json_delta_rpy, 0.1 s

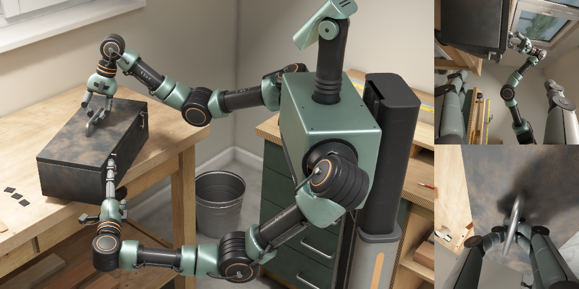R 672 -385 1077, 32 16 -93, -95 8 -31, 0, tips 0 0 143, 12 3 145, -12 4 146. L 585 -77 1040, -3 -99 14, 6 14 99, 126, tips 0 75 145, 12 -74 147, -12 -74 147. Camera 421 1223 1969, -7 -85 -53, -100 8 1

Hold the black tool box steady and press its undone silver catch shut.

{"right": {"position": {"x": 7.4, "y": 13.4, "z": 0.0}}}
